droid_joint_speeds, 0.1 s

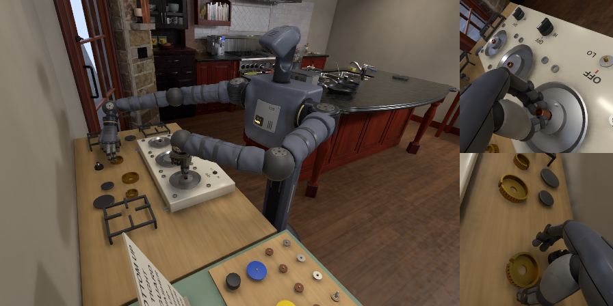R joints 71 54 -69 40 114 -75 -78, 610 -487 42, 0 -1 -100, 57 82 -1, 68, tips 15 5 125, 23 88 125, 6 88 126, -10 40 66, -21 39 59. L joints 83 12 -87 80 112 -67 -55, 470 -93 95, 0 0 -100, 45 89 0, 6, tips 15 -35 124, 24 -57 125, 6 -56 126, -10 -43 56, -22 -42 51. Torso joints 672. Base. Camera 885 586 645, -60 -62 -50, -74 67 5

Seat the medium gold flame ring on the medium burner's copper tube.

[-0.13, -0.10, 0.07, -0.18, 0.04, 0.06, -0.17, 0.30, 0.005, 0.009, 0.001, 0.000, -0.021, 0.000, 0.000, -0.021, 0.000, 0.000, 0.000, 0.000, 0.000, 0.000, 0.000, -0.09, -0.04, -0.02, -0.08, -0.05, 0.03, -0.07, 1.00, -0.009, 0.007, 0.007, 0.001, 0.012, 0.001, 0.000, 0.000, 0.000, 0.000, 0.000, 0.000, 0.000, 0.000, 0.000, 0.001, 0.000, 0.000, 0.00]
